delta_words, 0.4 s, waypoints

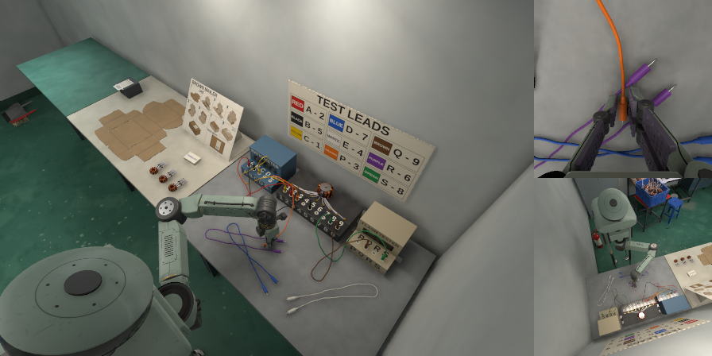R -40 1101 573, 0 100 0, 54 0 -84, 16. Base. Camera 1122, -3 77 64, 100 4 0

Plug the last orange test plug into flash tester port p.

R down 3 tipaway 0 close 16 B500500500
